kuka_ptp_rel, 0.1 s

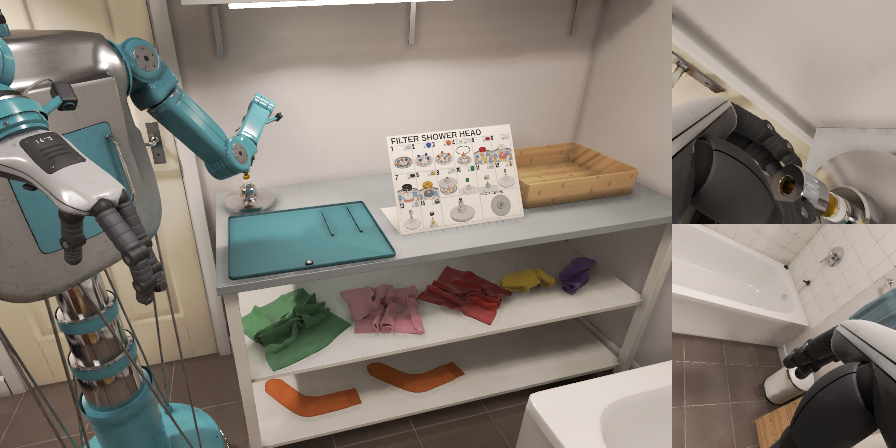R joints 66 32 -34 107 43 -109 39, 524 -216 1229, 0 0 -100, 100 0 0, 96, tips 15 -12 123, 21 106 124, 4 106 125. L joints 23 25 100 90 -61 -95 64, -60 667 959, -1 0 -100, 100 1 -1, 26, tips 15 -26 124, 24 -67 125, 6 -68 125. Torso joints 431. Base. Camera 898 -427 1465, -43 77 -47, 88 48 -3

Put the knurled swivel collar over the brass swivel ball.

L: PTP_REL {A1 -0.08, A2 -0.30, A3 0.26, A4 -0.98, A5 0.19, A6 0.82, A7 1.00}
L: GRIP(11.0)
